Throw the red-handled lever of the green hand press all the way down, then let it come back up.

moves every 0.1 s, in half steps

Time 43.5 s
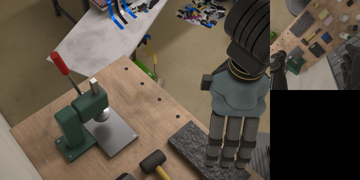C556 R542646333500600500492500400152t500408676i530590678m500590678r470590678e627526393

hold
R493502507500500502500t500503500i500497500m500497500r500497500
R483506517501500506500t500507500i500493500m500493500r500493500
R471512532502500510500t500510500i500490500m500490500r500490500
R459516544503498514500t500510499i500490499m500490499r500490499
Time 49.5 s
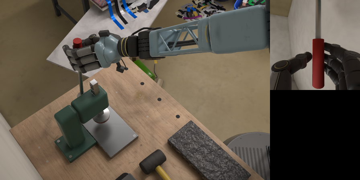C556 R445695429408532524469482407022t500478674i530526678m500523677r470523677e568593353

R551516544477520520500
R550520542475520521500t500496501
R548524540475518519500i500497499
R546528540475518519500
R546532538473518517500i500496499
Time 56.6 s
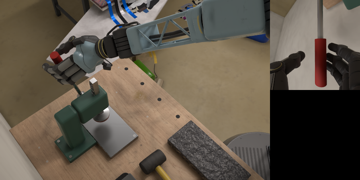C556 R430695416414549515488509401055t500460676i530544677m500538678r470538678e567589359

R481504483506492489500t500498500i500498500m500501500
R488504488504494491500i500496501
R495500493i500496501
R498498500
hold
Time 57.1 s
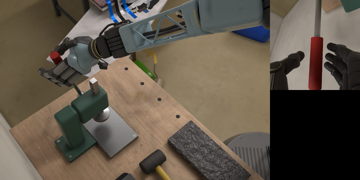C556 R427696414416553514492512401057t500459676i530540678m500539678r470539678e565587363

Ri500499500
R502498500t500498500i500501500m500502500r500502500
R512492498t500495500i500504500m500505500r500505500
R524484496t500492500i500508500m500508500r500509500
R537472493t500490500i500510500m500510500r500510500
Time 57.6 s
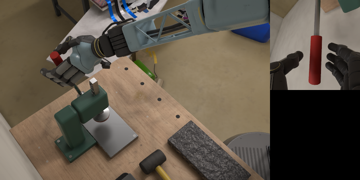C556 R431693413416553513492512401067t500454676i530545678m500544678r470545678e567585362

R548464493
R553454492
R557448492
R557442490
R553440490
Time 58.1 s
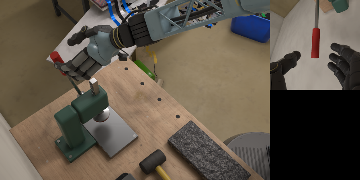C556 R446680411416552513492512401079t500448676i530550678m500550678r470550678e579570359

R545448492
R533460494
R516478497
hold
hold
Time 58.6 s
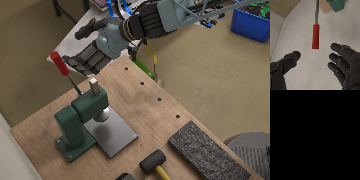C556 R451672409416553513492512401079t500448676i530550678m500550678r470550678e588562359

hold
hold
hold
hold
hold
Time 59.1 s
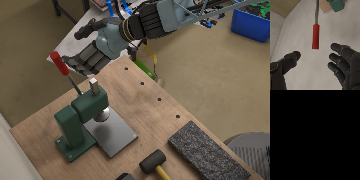C556 R451672409416553513492512401079t500448676i530550678m500550678r470550678e588562359

hold
hold
hold
hold
hold
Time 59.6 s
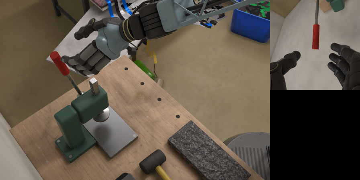C556 R451672409416553513492512401079t500448676i530550678m500550678r470550678e588562359

done
